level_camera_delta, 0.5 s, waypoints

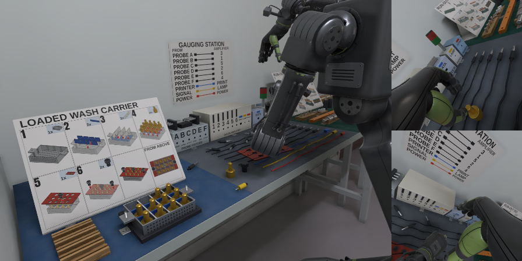R 308 31 1072, 0 100 0, -39 0 92, 96, tips 15 -12 123, 21 106 124, 4 106 125, -13 107 122, -28 104 102. L 361 306 1115, 3 97 25, -10 25 -96, 34, tips 15 -23 124, 24 -71 126, 7 -71 126, -10 -40 66, -21 -39 60. Base. Camera 394, -2 29 96, 100 6 0

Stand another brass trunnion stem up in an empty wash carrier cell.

R500500500 L498505499500500499500t500501500r500500500l500500500 B500500500
